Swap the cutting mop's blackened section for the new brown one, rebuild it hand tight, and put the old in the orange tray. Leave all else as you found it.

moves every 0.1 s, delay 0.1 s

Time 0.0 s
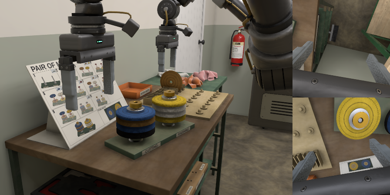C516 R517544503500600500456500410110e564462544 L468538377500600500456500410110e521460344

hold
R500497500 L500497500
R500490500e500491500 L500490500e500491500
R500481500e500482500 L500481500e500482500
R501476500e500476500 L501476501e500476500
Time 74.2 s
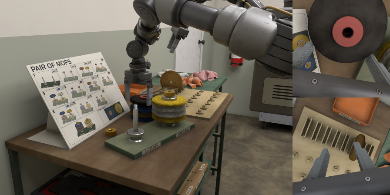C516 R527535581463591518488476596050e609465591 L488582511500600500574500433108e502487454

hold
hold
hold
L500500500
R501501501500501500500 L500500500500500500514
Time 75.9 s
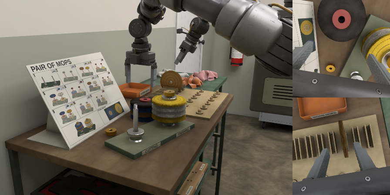C516 R540554602456587523545499589050e627485602 L492559506499600500585501447110e503473447

L541475472500450499500e495479472
L542477471500449499500e499478474
L544477471500449500500e501478476
L544477471499449499500e503479478
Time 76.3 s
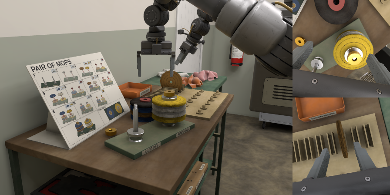C516 R540554602456587523546500589050e629486602 L508549495500600501599500511110e501464436

L544477471499450499500e507477480
L542478472500451499500e508479481
L537481475500457499500e506484485
L529486481500466499500
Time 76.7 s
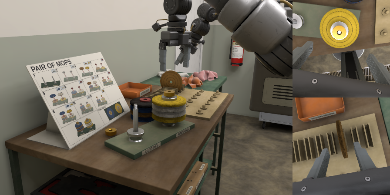C516 R540554602456587523546500589050e629486602 L524540484499600501571500571110e503455427

L517492489499480499500
hold
hold
hold
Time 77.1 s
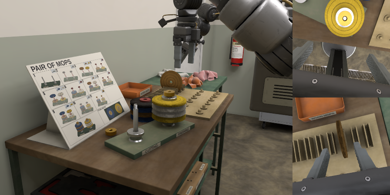C516 R540554602456587523546500589050e629485602 L530537480500600500551500586110e504453424

hold
R500512499
R500525500e498516504
R497535502e495524506 L500500500
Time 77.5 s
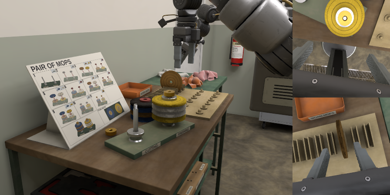C516 R540557602456587523546500589050e629486602 L530537479500600500552500586110e504453424

R493535504e492522505
R490532505500499500500e489515503
R490527505
R493516503
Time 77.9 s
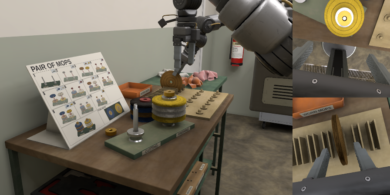C516 R537571604456587523545500589050e625494604 L530537480500600500552500586110e504453424

hold
hold
R501499500500500500460
R500500500500500500460
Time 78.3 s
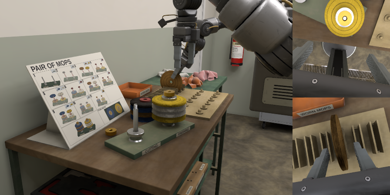C516 R536573604455587523545500589050e624496604 L530537480500600500552500586110e504453424

R500500500500500500460
R500500499500500500460
R500499499500500500468
hold
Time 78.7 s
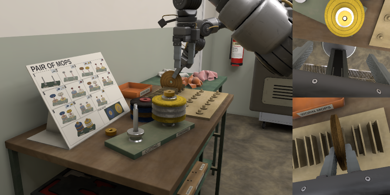C516 R536573604456587523545500589012e624496604 L530537480500600500552500586110e504453424

R500500500
hold
R500498500
R500489500
R500478500
R500471500
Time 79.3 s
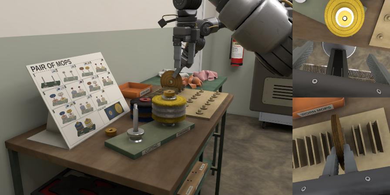C516 R536572604456587523545500589011e624495604 L530537480500600500552500586110e504453424

R501471499
R500481499
R500492500
hold
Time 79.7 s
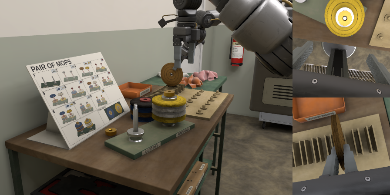C516 R536562604455587523545500589011e625491603 L530537480500600500552500586110e504453424

hold
hold
R499498485494499504500
R498495470488498507500
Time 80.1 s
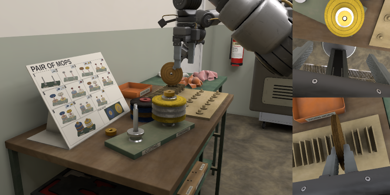C516 R536562604456587523545500589011e625491603 L530537480500600500552500586110e504453424

R497494460484497508500e517506502
R497493458482497508500e515506501
R497493458482496508500
R497492458482496508500
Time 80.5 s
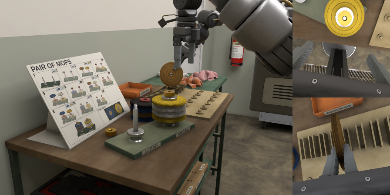C516 R535560591447584505542521589011e630493604 L530537480500600500552500586110e504453424

R498492458482496508500
R498492458481496508500
R498492458481496507500
R498492458481496507500
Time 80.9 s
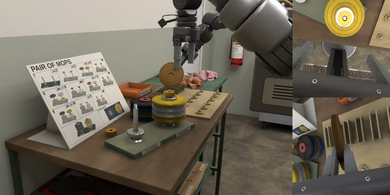C516 R534557574438577483534546582011e636498605 L530537480500600500552500586110e504453424

R498492458481496506500
R498491458481495506500e504509501
R499491458481495506500e501506500
R499491458481495505500e498507501
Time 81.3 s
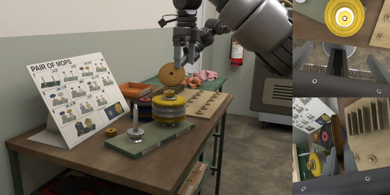C516 R533554558434564461525568570011e638502605 L530537480500600500552500586110e504453424

R499491459481494505500
R499490459481494505500
R500491461481494504500
R500491462481494504500
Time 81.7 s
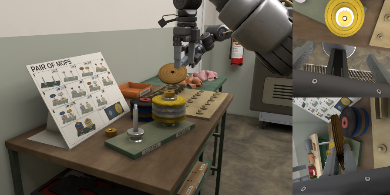C516 R532551542434547442515584552011e636506605 L530537480500600500552500586110e504453424

R500491464482493504500
R500492466482493503500
R501492469482492503500
R501493472482492503500e480514500
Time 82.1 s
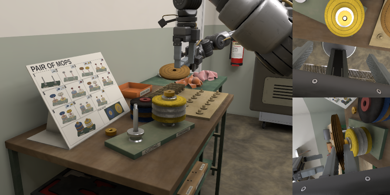C516 R532547527438528427507595530011e630511606 L530537480500600500552500586110e504453424

R501494475483492503500
R501495476484493502500
R501498473488495501500
R499500467492496501500
